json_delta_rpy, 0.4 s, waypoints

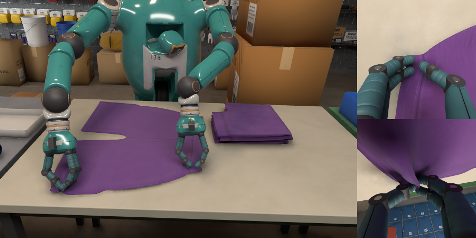R 718 -349 19, 50 4 -86, 17 98 14, 0, tips 0 -8 142, 12 7 144, -12 6 144. L 668 27 24, 47 2 -88, -18 -98 -12, 6, tips 0 13 145, 12 -11 146, -12 -11 146. Base. Camera 1349 -141 533, -88 15 -46, 16 99 3

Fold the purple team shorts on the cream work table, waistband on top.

{"right": {"position": {"x": 0.1, "y": 0.8, "z": -3.1}, "rotation": {"roll": 0.1, "pitch": 0.2, "yaw": 0.1}, "thumb": {"thumb_x": 0.0, "thumb_y": 23.2, "thumb_z": -14.5}, "index": {"index_x": 0.0, "index_y": -18.7, "index_z": -8.9}, "middle": {"middle_x": 0.0, "middle_y": -17.2, "middle_z": -9.3}}, "left": {"position": {"x": 0.8, "y": 0.0, "z": 1.3}, "grip": 0.10, "thumb": {"thumb_x": 0.0, "thumb_y": 4.5, "thumb_z": 0.4}, "index": {"index_x": 0.0, "index_y": -5.0, "index_z": 1.0}, "middle": {"middle_x": 0.0, "middle_y": -5.4, "middle_z": 1.2}}, "base": {"forward": -0.1, "left": -0.1, "turn_left": 0.0}}
